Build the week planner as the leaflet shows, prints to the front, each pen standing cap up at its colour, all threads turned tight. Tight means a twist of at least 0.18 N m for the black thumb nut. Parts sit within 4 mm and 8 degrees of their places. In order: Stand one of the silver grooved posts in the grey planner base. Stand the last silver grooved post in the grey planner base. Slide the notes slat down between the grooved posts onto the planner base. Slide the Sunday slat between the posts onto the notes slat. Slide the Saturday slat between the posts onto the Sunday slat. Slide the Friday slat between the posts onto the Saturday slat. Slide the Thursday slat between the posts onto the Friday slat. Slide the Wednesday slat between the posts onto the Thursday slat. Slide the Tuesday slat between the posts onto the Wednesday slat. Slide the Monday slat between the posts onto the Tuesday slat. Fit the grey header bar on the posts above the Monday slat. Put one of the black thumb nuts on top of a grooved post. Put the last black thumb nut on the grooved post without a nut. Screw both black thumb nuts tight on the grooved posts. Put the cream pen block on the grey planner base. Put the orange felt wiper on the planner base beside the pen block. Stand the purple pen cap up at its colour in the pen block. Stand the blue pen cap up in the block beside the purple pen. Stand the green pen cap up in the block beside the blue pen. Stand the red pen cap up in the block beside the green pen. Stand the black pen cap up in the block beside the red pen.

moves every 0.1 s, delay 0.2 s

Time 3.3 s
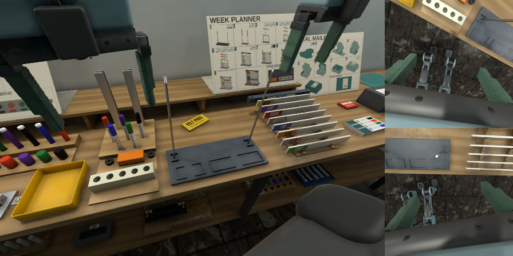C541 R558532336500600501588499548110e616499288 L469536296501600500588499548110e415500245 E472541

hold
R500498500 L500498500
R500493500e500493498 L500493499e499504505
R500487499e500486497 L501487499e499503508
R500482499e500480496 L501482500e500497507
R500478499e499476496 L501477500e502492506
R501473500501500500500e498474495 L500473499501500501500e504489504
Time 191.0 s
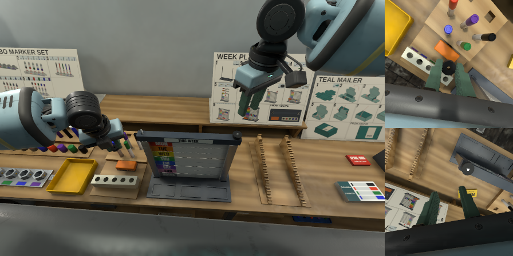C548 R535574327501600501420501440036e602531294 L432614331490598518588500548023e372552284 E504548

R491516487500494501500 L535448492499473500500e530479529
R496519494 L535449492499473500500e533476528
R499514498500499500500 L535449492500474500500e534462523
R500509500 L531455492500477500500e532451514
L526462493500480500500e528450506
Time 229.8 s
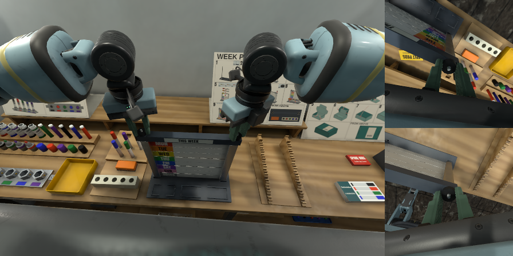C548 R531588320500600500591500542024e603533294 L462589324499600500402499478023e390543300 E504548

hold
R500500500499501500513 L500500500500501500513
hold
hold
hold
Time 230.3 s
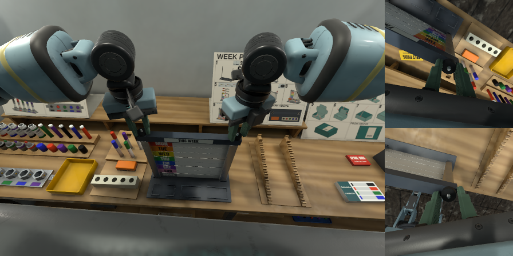C548 R531588320500600499592500539036e603533294 L462589324499600500402499479036e390543300 E504548

R500498500 L500498500
R500491500 L500489500
R501482500501500500540 L500479500500499500518
R505474501501502500540 L498476500500493500500
R511471503500504500535 L495479499500486500500
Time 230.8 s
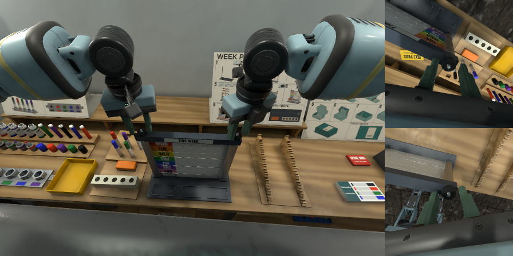C548 R531584320500600500592500539045e603531293 L462584324499600501402499479050e391541300 E504548

R522473507500507500500 L492490498500475500500
R533478509500510500500 L489501498500465500500e491496493
R541480511500512500500 L488508498500459501500e489498492
R543482511500512499500 L488508497500457500500e489501492
R535486509500510499500 L487510496500456500500e488503491
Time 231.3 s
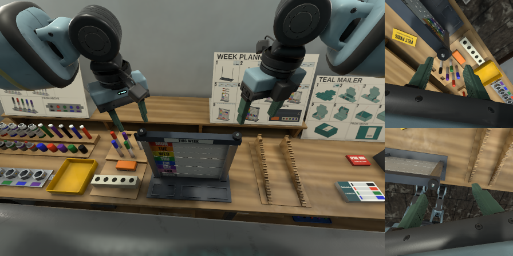C548 R545571324499600500597501525080e611526286 L457581323499600500426499433054e387538298 E504548

R524491506500507499500 L486510497500456500500e488503491
R512494503500504499500 L486509497500457500500e489502491
R504499501 L487510497499457500500e489503491
L487509497500456500500e489502490
L487509497500456501500
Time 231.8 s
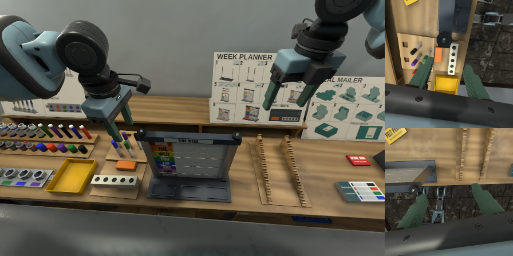C548 R557566326500600500599500513080e616525281 L450586321500600499499499400054e380539292 E504548

L487509497500456500500
L487509497500456500500
L487510497500456500500
L487509497500457500500
L487509497499457500500e490501489
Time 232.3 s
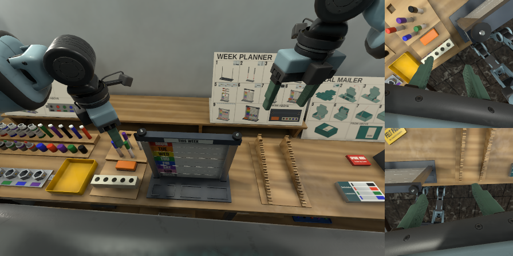C548 R557566326501600500599499513080e616525281 L443591319500600500573500432054e374542287 E504548

L487510497499456500500e491500489
L487509497500456501500
L487509497500456501500
L487509497500456500500
L487509497500457500500
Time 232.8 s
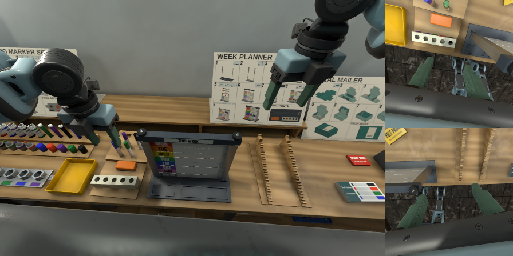C548 R556566326501600500599499513080e616525281 L436596317500600499600500508054e369543280 E504548

L487509497500457500500
L487511497500456500500e493501488
L487515497500456501500
L487520497500456501500
L487532497500458500500
